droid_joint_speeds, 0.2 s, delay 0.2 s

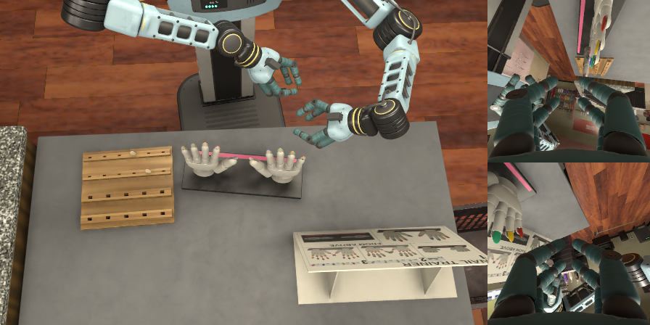R joints 135 20 -117 125 -94 22 154, 369 114 278, 26 66 -70, -82 54 20, 10, tips 19 -13 131, 19 13 131, -19 12 131, -19 -13 131. L joints 71 40 -53 77 -58 100 29, 482 127 283, -34 -71 -62, 94 -31 -17, 30, tips 18 23 131, 19 -23 131, -19 -23 131, -19 23 131. Torso joints 718. Base. Camera 994 -103 1445, -35 6 -93, 16 99 0

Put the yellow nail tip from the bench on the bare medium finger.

done
